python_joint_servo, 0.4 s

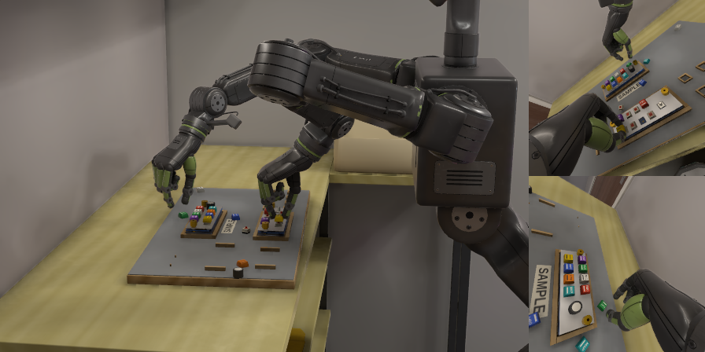R joints 98 27 -109 78 106 -40 -7, 588 -57 55, 0 1 -100, 61 79 0, 11, tips 16 28 125, 15 66 125, 7 43 74, -10 40 66, -21 39 59. L joints 111 20 -113 135 60 -82 123, 363 40 66, 0 -2 -100, -100 -5 0, 3, tips 15 -33 124, 16 -58 126, 7 -44 65, -10 -42 58, -22 -42 52. Torso joints 341. Base. Camera 174 1693 581, 13 -96 -26, -99 -13 0
right.servo_j([1.718, 0.478, -1.910, 1.358, 1.843, -0.690, -0.127])
right.gripper.move(0.011)
right.move_thumb(0.016, 0.028, 0.125)
right.move_index(0.015, 0.066, 0.125)
right.move_middle(0.007, 0.043, 0.074)
right.move_ring(-0.010, 0.040, 0.066)
right.move_little(-0.021, 0.039, 0.059)
left.servo_j([1.945, 0.352, -1.975, 2.354, 1.041, -1.436, 2.148])
left.gripper.move(0.003)
left.move_thumb(0.015, -0.033, 0.124)
left.move_index(0.016, -0.058, 0.126)
left.move_middle(0.007, -0.044, 0.065)
left.move_ring(-0.010, -0.042, 0.058)
left.move_little(-0.022, -0.042, 0.052)
torso.move(0.341)
base.move(0.000, 0.000, 0.000)

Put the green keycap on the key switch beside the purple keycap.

right.servo_j([1.707, 0.476, -1.940, 1.400, 1.786, -0.643, -0.054])
right.gripper.move(0.012)
left.servo_j([1.926, 0.350, -1.985, 2.348, 1.018, -1.438, 2.167])
left.gripper.move(0.000)
left.move_thumb(0.016, -0.042, 0.122)
left.move_index(0.017, -0.050, 0.124)
left.move_ring(-0.010, -0.042, 0.057)
